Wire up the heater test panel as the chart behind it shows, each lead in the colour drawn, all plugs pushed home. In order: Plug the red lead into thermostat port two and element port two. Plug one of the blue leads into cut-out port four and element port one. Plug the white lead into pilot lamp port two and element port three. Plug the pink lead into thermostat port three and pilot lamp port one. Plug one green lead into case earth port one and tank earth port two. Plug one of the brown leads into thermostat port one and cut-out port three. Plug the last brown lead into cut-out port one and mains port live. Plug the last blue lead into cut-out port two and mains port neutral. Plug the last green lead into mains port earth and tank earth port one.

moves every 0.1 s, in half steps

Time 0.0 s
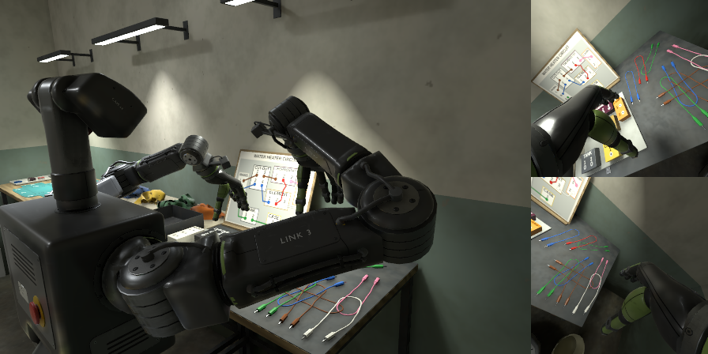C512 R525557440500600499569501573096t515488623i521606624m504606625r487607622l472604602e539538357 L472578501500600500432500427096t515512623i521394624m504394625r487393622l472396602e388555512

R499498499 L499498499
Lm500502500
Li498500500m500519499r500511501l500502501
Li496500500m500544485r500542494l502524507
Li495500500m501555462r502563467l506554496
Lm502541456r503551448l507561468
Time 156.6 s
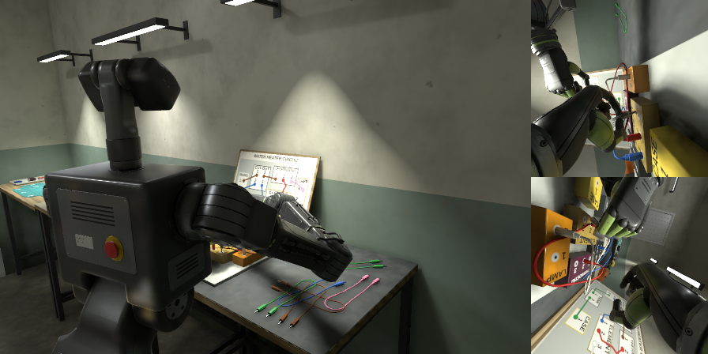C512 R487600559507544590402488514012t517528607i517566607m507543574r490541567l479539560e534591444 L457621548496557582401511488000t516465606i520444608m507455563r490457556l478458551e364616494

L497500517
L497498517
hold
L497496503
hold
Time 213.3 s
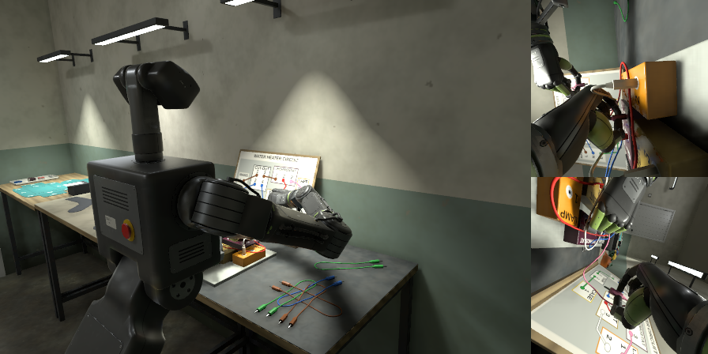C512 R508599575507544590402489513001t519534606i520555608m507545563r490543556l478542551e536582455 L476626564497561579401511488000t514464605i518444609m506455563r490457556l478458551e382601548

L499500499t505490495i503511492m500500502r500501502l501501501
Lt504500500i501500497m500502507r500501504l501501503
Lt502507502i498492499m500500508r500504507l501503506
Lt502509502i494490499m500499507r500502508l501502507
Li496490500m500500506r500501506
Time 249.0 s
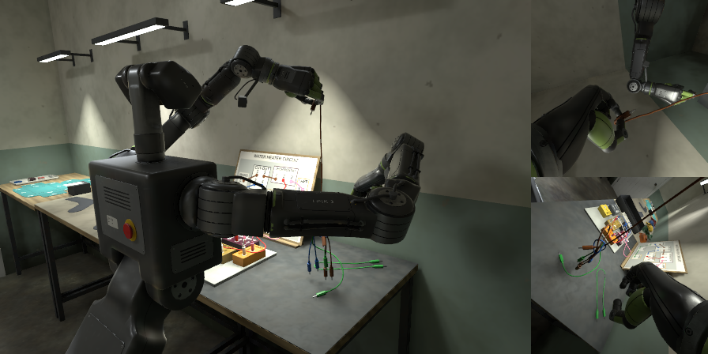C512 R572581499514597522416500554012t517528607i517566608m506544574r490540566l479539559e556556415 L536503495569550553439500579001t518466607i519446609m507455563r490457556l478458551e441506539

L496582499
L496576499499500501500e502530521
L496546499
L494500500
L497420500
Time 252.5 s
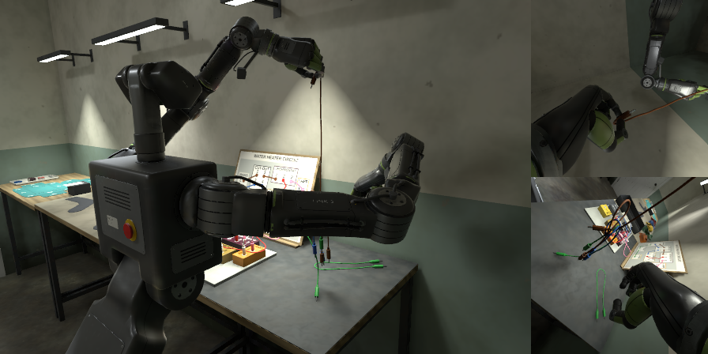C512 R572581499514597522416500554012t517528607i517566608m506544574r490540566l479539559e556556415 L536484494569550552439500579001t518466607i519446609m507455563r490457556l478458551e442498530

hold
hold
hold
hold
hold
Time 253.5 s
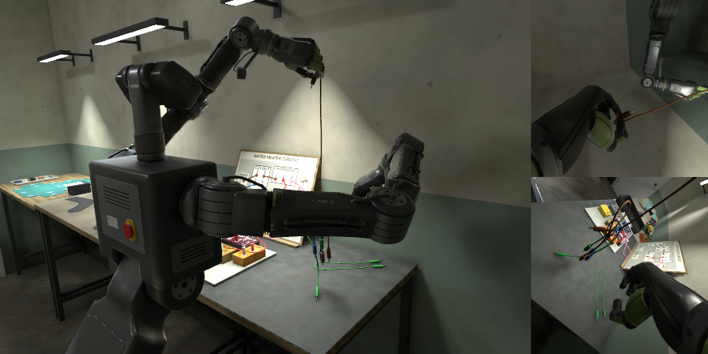C512 R572581499514597522416500554012t517528607i517566608m506544574r490540566l479539559e556556415 L536484494569550552439500579001t518466607i519446609m507455563r490457556l478458551e442498530

L494508486
L491518469t500489495e500496494
L488526458i504516486
L487532453t500489496e497490492
L488534452t500490496i504516487e493484487
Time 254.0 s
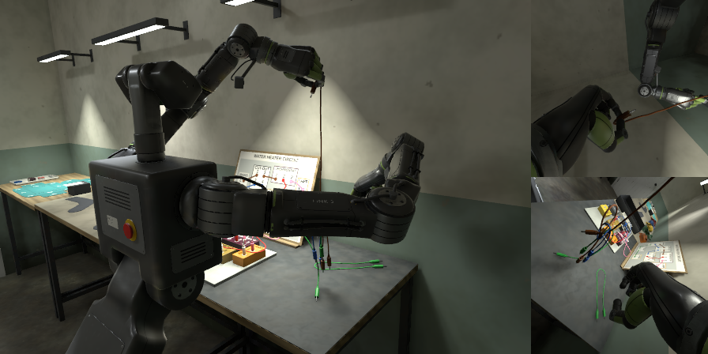C512 R572581499514597522416500554012t517528607i517566608m506544574r490540566l479539559e556556415 L534490486569550553439500579001t518466607i519446609m507455563r490457556l478458551e441497529

L487534453e489478483
L488540461e487482487
L490548473e494494494
L493552490e502508510
L494556506e504516521
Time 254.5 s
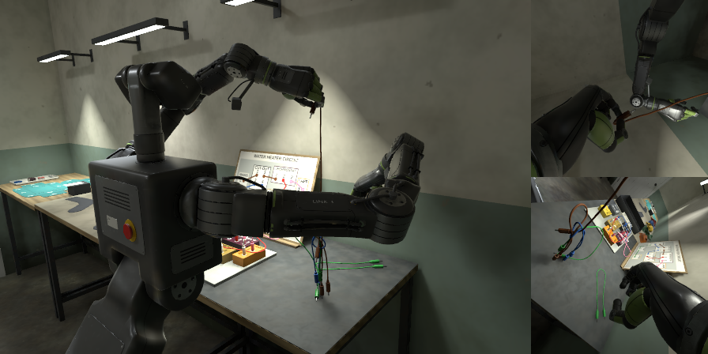C512 R572581499514597522416500554012t517528607i517566608m506544574r490540566l479539559e556556415 L533504477569550553439500579001t518466607i519446609m507455563r490457556l478458551e439494527

L497556523499500501500e503522528
L499554533497500503500e502526533
L500546551497500506500e496532541
L503538565496502507500e491536547
L505534575494500509500
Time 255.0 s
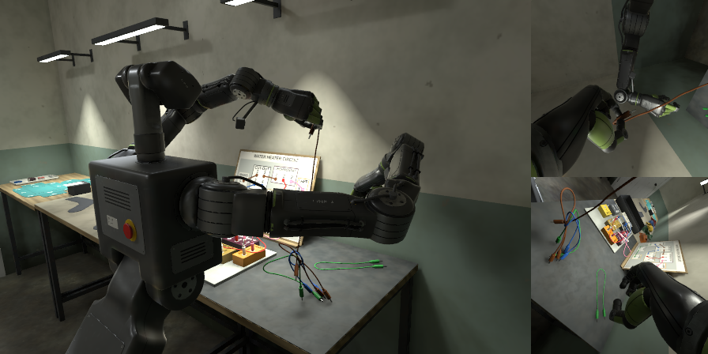C512 R572581499514597522416500554012t517528607i517566608m506544574r490540566l479539559e556556415 L534516488567554551440500580001t518466607i519446609m507455563r490457556l478458551e437501538

L504532579493500507500
L504532579493500507500
L504532576493500510500
L505536572493500510500e495550537
L505542569493500510500
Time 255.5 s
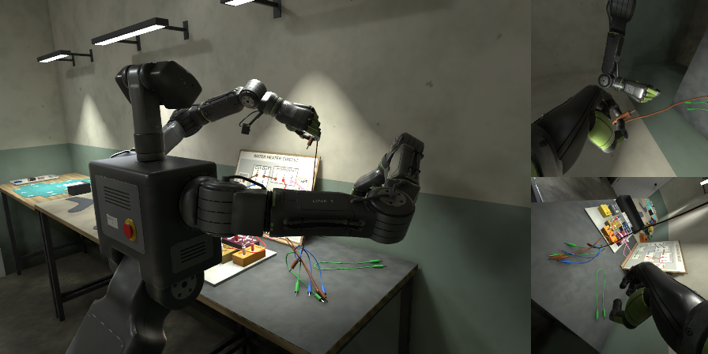C512 R572581499514597522416500554012t517528607i517566608m506544574r490540566l479539559e556556415 L536527510562562547440500580001t518466607i519446609m507455563r490457556l478458551e434513550

L505550566493500510500
L503556562492500511500
L501562557492498511500
L500566551492498511500
L502568547492500511500
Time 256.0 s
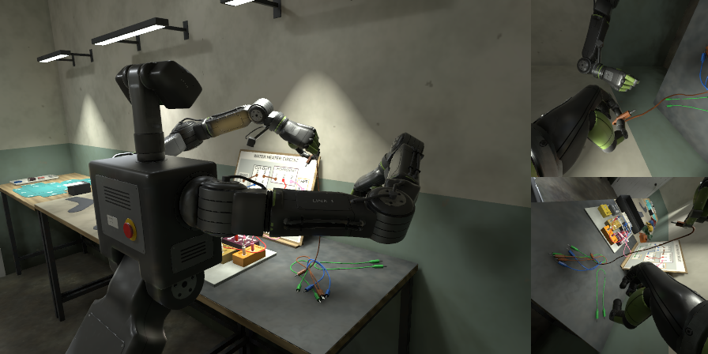C512 R572581499514597522416500554012t517528607i517566608m506544574r490540566l479539559e556555415 L537546528554573542439500579001t518466607i519446609m507455563r490457556l478458551e432526557

L503568545490500513500e500540511
L502568544490500513500e499540510
L500564542492500511500e504540507
L500550534494500509500e504532504
L499532524496500504500
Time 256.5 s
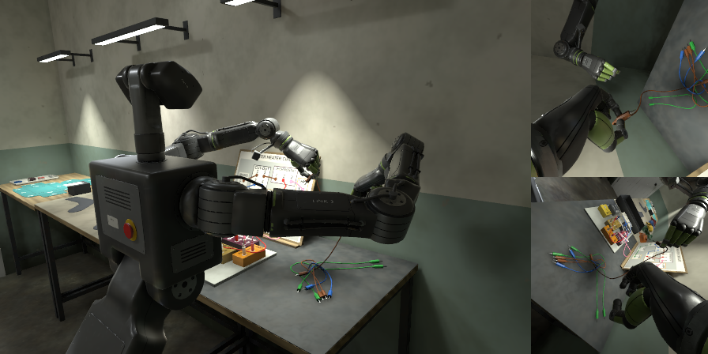C512 R573581499514597522416500554012t517528607i517566608m506544574r490540566l479539559e556556415 L538564539546581535440500580001t518466607i519446609m507455563r490457556l478458551e432537559

L497516511497500503500
hold
hold
hold
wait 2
L497496500
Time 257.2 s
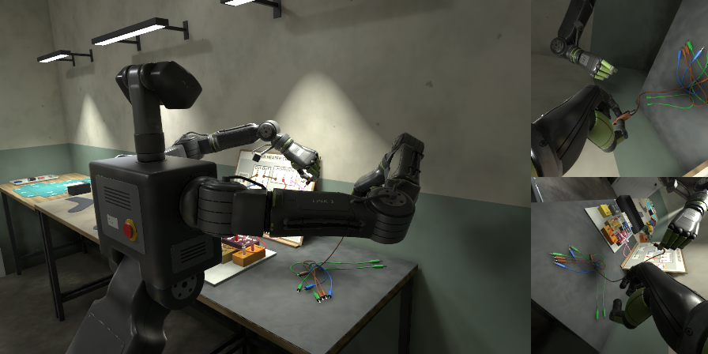C512 R572581499514597522416500554012t517528607i517566608m506544574r490540566l479539559e556556415 L538565539545582535439500580001t518466607i519446609m507455563r490457556l478458551e432538560

hold
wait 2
Rt504502501i500503502m500500501
Rt525514502i498521509m499502517r500500506l500500502
Rt542532495i502550506m498527544r498507531l500499513
Rt543548482i507563493m498579544r494547553l492521540
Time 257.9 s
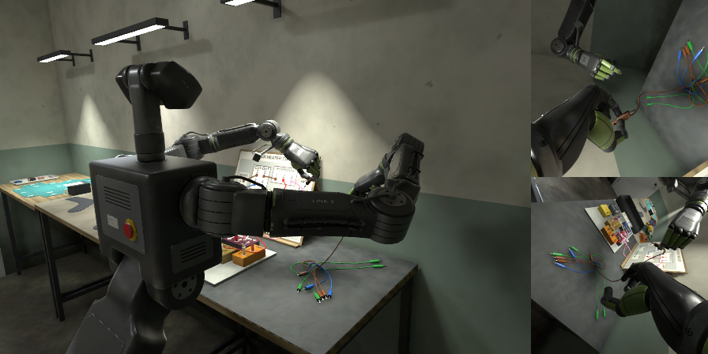C512 R572581499514597522416500554013t542540609i516589617m505547596r491539577l479538563e556556415 L538565539545582535439500580001t518466607i519446609m507455563r490457556l478458551e432538560

Rt522555470i510553481m499599514r489591533l481565537
Rt497548469i508524487m500581482r492594500l480581511
Ri504509492r499555482l488557489
Rt491512492i500499502m500510491l498519488
Rt497495504i494479517m500482512r502493505l501501498
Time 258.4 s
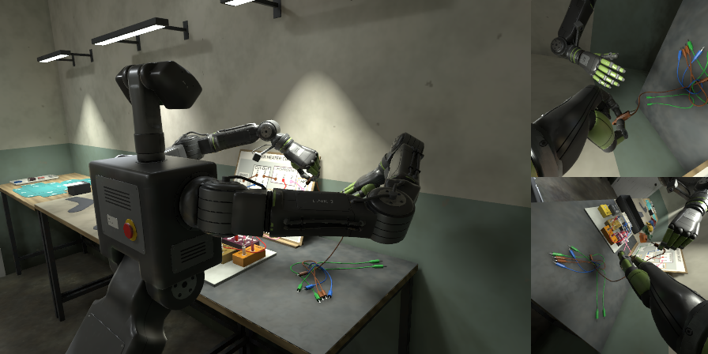C512 R572581499514597522416500554027t558603574i526639602m504651605r481638604l460616592e556556415 L538565539545582535439500580001t518466607i519446609m507455563r490457556l478458551e432538560

Rt495479513i490446528m500428519r503454517l503479511
Rt485464513i493421521m501400486r507413497l510443508
Rt472456504i497431506m502419456r508416459l516427478
Rt471462497i501460497m502464454r505451451l513447458
Rt479475494i500488497l509480465
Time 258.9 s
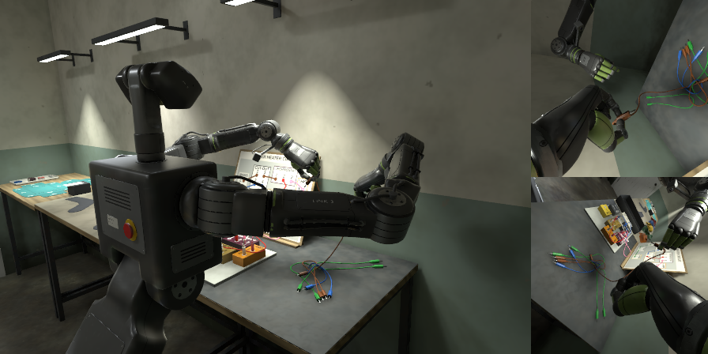C512 R573581499514597522416500554000t529552585i517551625m506544578r490540575l476538569e556556415 L538565539545582535439500580001t518466607i519446609m507455563r490457556l478458551e432538560

Rt491490496i500498499m500499493
Rt496497497i500498500r500500494l501500495
R489504500501500499500t498498498i500496499m500500499l500501496
R476516502503498497500
R458532503504498496500i500498500
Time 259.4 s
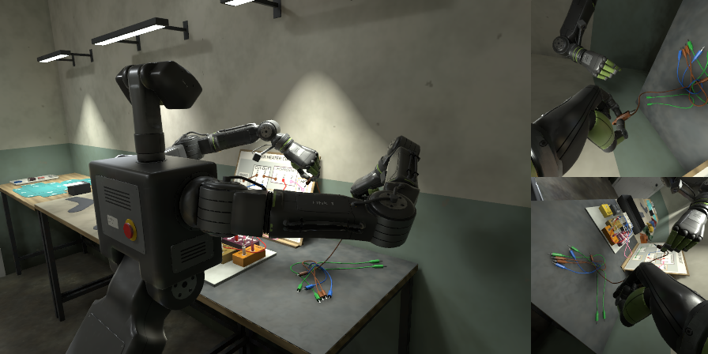C512 R569584499515596523415500553000t521545580i517548624m506544574r490540567l477539560e556557413 L538565539545582535439500580001t518466607i519446609m507455563r490457556l478458551e432538560

R441550503506498497500
R431558505507498496500e494526466
R429560506508498494500e493522465
R429560509508496494500
R432562515508496497500
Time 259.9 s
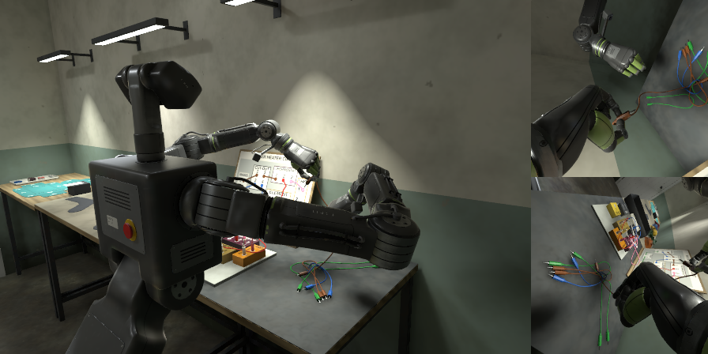C512 R551600501519593530414500551000t521544580i517547624m506544574r490540567l477539559e554564404 L538565539545582535439500580001t518466607i519446609m507455563r490457556l478458551e432538560

R439562525510496496500
R445562533508496494500
R454560541508498494500 Lt500491497
R459558550510498496500
R464554551510496496500
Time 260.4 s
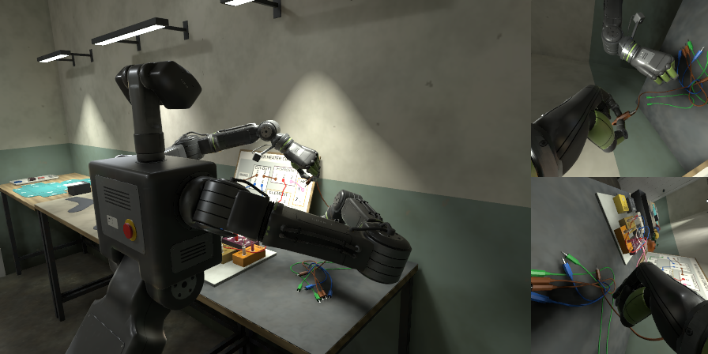C512 R538617513521590539413500549000t521544580i517547624m506544574r490540567l477539559e552573408 L538565539545582535439500580001t518467607i519446609m507455563r490457556l478458551e432538559

R467554551508496494500
R475544545508498494500
R481532534507498496500e495516528
R486518520
hold
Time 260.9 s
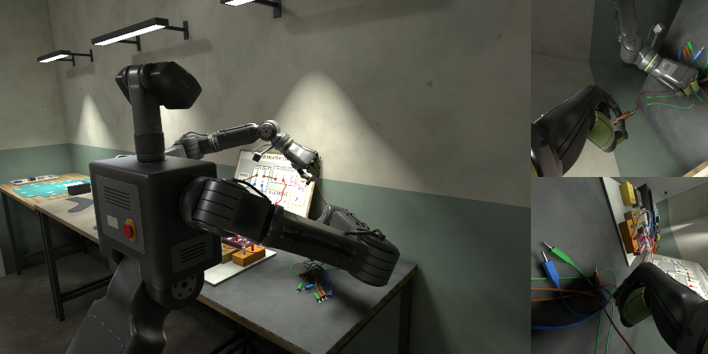C512 R533627522523587544412500547000t521544580i517547624m506544574r490540567l477539559e550579416 L538565539545582535439500580001t518467607i519447608m507455563r490457556l478458551e432538559

hold
hold
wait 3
Lt500489495i504515487
R497500500
R494506500
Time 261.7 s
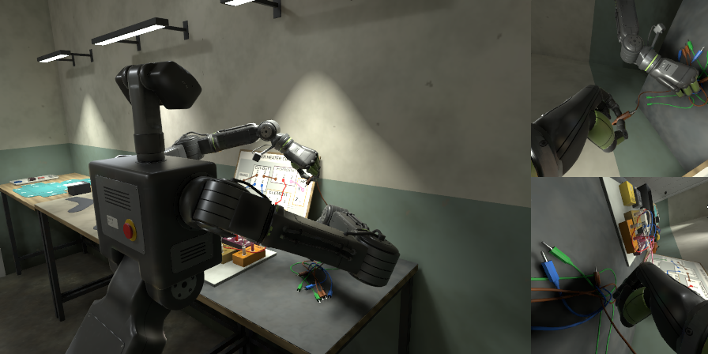C512 R533627522523587544412500547000t521544580i517547624m506544574r490540567l477539559e550580416 L538565539545582535439500580001t518467607i519447608m507455563r490457556l478458551e432538559

R492514503
R492518503
R492518503 L501496499
R494518500 L514488500503496497500
R497518500 L531480500503494494500
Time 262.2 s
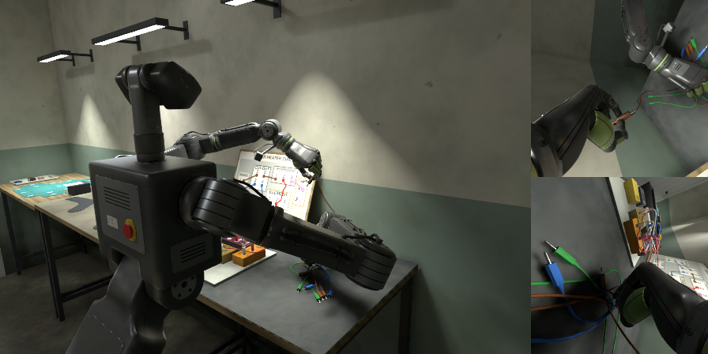C512 R531633523523587544412500547000t521544580i517547624m506544574r490540567l477539559e549582417 L540564540546581536438500578001t518467607i519447608m507455563r490457556l478458551e433538559

R499516499 L547472501506492491500
R499516499 L558466501508490491500
R497516500 L561464501508490491500
R497514500 L558464501507490490500
R497508500 L554462502507490490500
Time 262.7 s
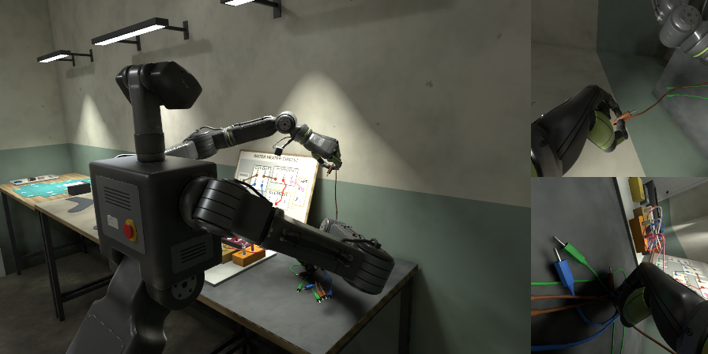C512 R532637523523587544412500547000t521544580i517546624m506544574r490540567l477539559e548584418 L555556541547576544432500573001t518467607i519447608m507455563r490457556l478458551e445533550

L550458501508490491500
L540452500510492490500e532472459
L525444494510494490500
Ri500503501 L507442493510496490500
L493442493508498491500
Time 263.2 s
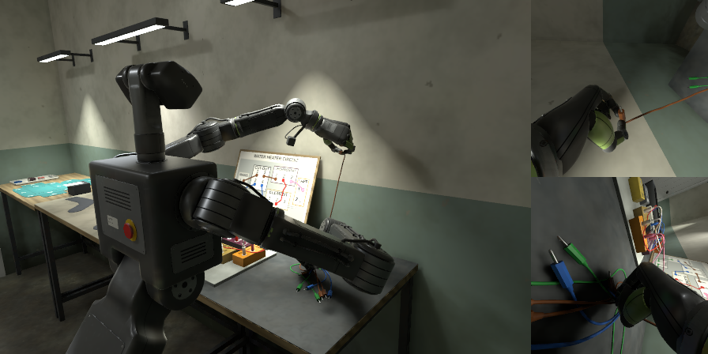C512 R532637523523587544412500547000t521544580i518546624m506544574r490540567l477539559e548584418 L565541540550567554427499568000t517465607i520452603m507455563r490457556l478458551e453526541

L486444494507500493500t499488494i503513490
Ri499504501 L484448490507500493500t502486492i501507498
L484450490507500493500
L487460493506500494500t502487493
L491480497t502488494
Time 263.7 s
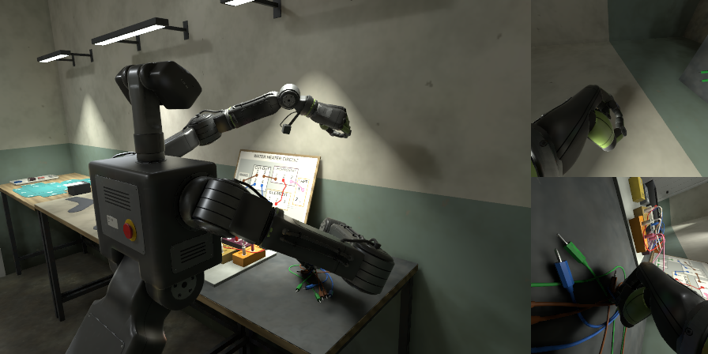C512 R532637523523587544412500547000t521544580i518546624m506544574r490540567l477539559e548584418 L562529538554561558427500568000t518462605i520452606m507455563r490457556l478458551e450520540

Ri499505502 Li502508495
Lt502488493
R497498500i499506502 Lt502488493
Lt502489493i502508494
Ri499503501 Li502507494
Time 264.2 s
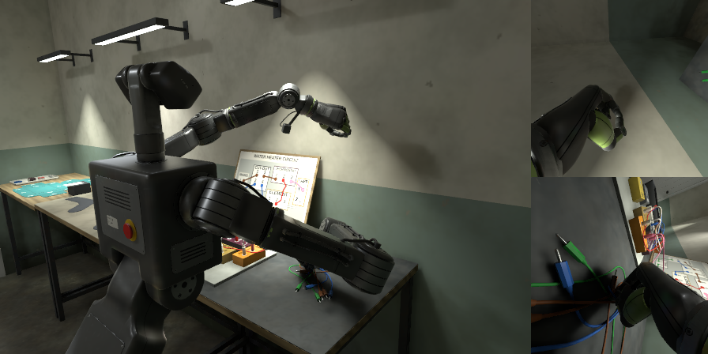C512 R532637523523587544412500547000t521544580i517549625m506544574r490540567l477539559e548584418 L562529538554561558427500568000t517461606i520452606m507455563r490457556l478458551e450520540

Ri499503501 Lt502490493
Li502506495
Ri499502501 Lt501494496i501504497m500499498r500499498l500499498
Lt500499499i500499500m500499497
Lt500502500i500497501m500500499r500500499l500500499
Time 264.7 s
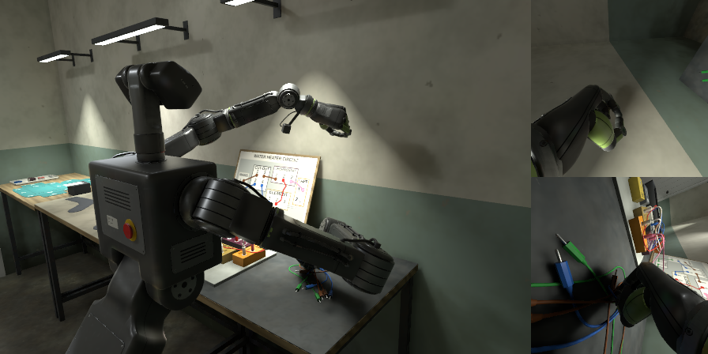C512 R531637523523587544412500547000t521544580i517549625m506544574r490540567l477539559e548584418 L562529538554561558427500568000t517462605i520450605m507454561r490456555l478457550e450520540

Ri499503501 Lt500502500m500501503r500501502l501501502
R499496499 L493502501i500497502m500501505r500501502l500501501
R499480499 L485516507496496504500t500504501i499494502m500501506r500500503l501503503
R497464500i499500500 L473536519492494509500t500508502i498488501m499502508r500503505l501501504
R497452500i501497499 L461558529486490511500t500510502i498486501m499501508r500502505l501501505
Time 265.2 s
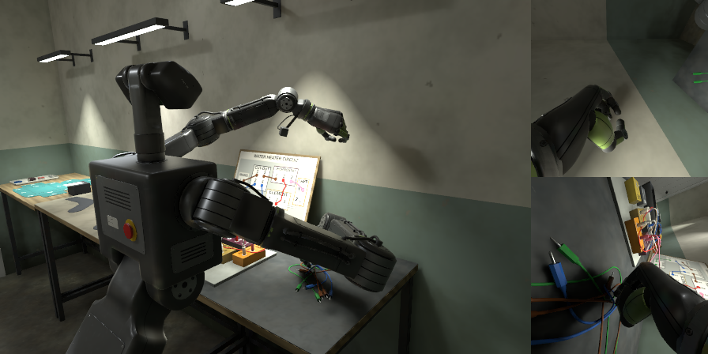C512 R532633523523587544412500547000t521544580i516552626m506544574r490540567l477539559e549583418 L560533540550565557425499566002t517466606i519442608m507456568r490458559l478460553e448521543

R494450497i501496499 L451576536482488516500l500501504
R490454487490498502500 L447582537480486514500t500503499m500500503r500500502l500500502
R487464476483496503500 L445584536479486516500i500499499r500500502l500500502e465532539
R481480468476494504500 L447584537479486516500m500500501r500500502e466530534
R480494463473494504500 L448580536479486516500i500501500r500500502l500500502
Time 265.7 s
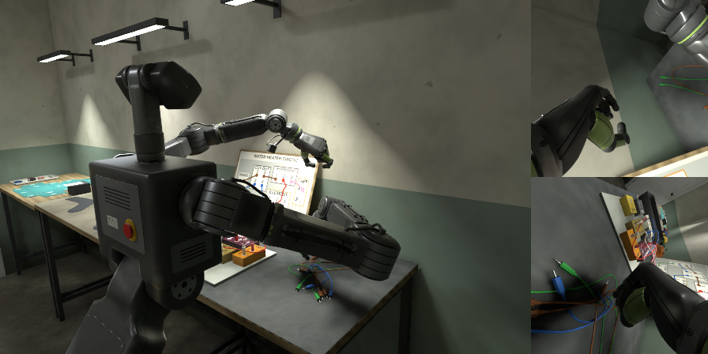C512 R529624516520593532410504544000t521544580i517548625m506544574r490540567l477539559e551577418 L544559551532582548417500555013t517473606i518433607m506457574r490459564l478460558e438530554

R477498463473494504500 L448582536478486514500t500499500r500500502
R476500462472494506500 L448582536479486513500r500500502l501500501
R477500463470494505500 L447582537479486513500
R478500462472496503500 L448582536477486512500
R478500462473496502500 L451578536477488512500l500501501e465540519
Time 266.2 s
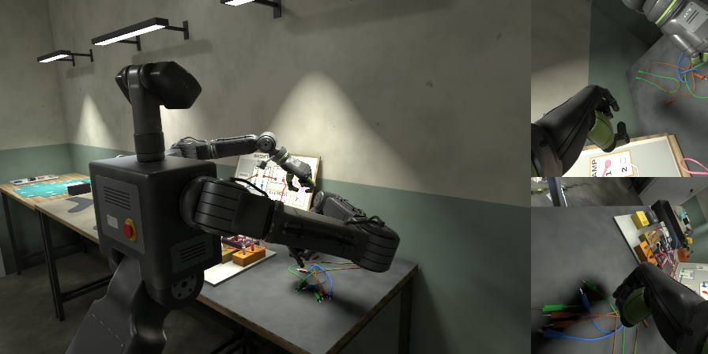C512 R523624505516598507408512537000t521544580i517548625m506544574r490540567l477539559e552574421 L530583560516593532410500544012t517472606i518433608m506457574r490459566l479460559e428542562

R480498466475496503500 L455568532482490510500e469532514
R484498473480498503500 L466550523487492507500e483526509
R490500482487500502500 L479530513490494504500e490518504
R494498492494500500500 L490512504
L497500500
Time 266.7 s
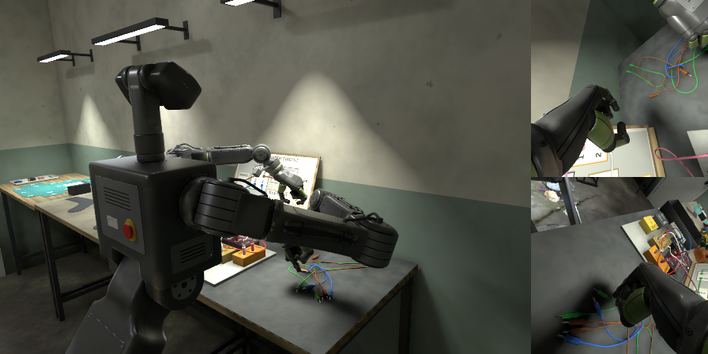C512 R520624500515599495407516534000t521544580i517548625m506544574r490540567l477539559e552573423 L523593564510597524408500539012t517472606i518433608m506457574r490460566l478461560e422548564

hold
R499500499
hold
R499498499
R499498499
R500500497
hold
